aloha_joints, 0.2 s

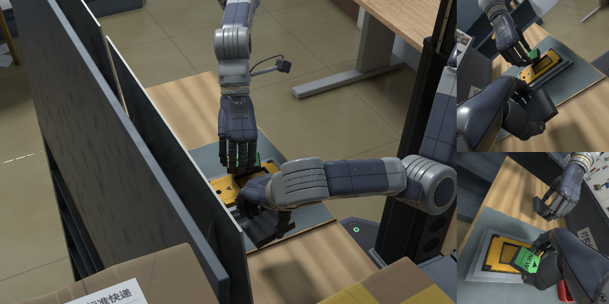R joints 28 59 -80 90 67 -62 -14, 472 24 91, 1 0 -100, 34 94 0, 39, tips 15 19 124, 20 72 125, 4 72 126, -13 71 122, -28 68 109. L joints 28 46 -25 70 59 -109 -79, 514 206 101, -1 0 -100, 1 100 0, 51, tips 16 -14 124, 21 -80 125, 3 -80 125, -12 -75 122, -28 -75 109. Torso joints 641. Base. Camera 977 917 1020, -35 -66 -66, -89 45 1
[0.488, 0.805, -0.437, 1.214, 1.027, -1.905, -1.373, 0.53, 0.016, -0.014, 0.124, 0.021, -0.080, 0.125, 0.003, -0.080, 0.125, -0.012, -0.075, 0.122, -0.028, -0.075, 0.109, 0.483, 1.037, -1.405, 1.572, 1.170, -1.077, -0.248, 0.40, 0.015, 0.019, 0.124, 0.020, 0.072, 0.125, 0.004, 0.072, 0.126, -0.013, 0.071, 0.122, -0.028, 0.068, 0.109, 0.641, 0.000, 0.000, 0.000]

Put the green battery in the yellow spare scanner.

[0.489, 0.805, -0.437, 1.215, 1.027, -1.905, -1.372, 0.38, 0.017, -0.054, 0.112, 0.020, -0.057, 0.121, 0.004, -0.065, 0.121, -0.012, -0.072, 0.121, -0.027, -0.075, 0.109, 0.402, 1.065, -1.368, 1.455, 1.387, -1.134, -0.606, 0.25, 0.015, 0.040, 0.120, 0.020, 0.061, 0.123, 0.005, 0.064, 0.123, -0.012, 0.069, 0.122, -0.028, 0.068, 0.109, 0.641, 0.000, 0.000, 0.000]
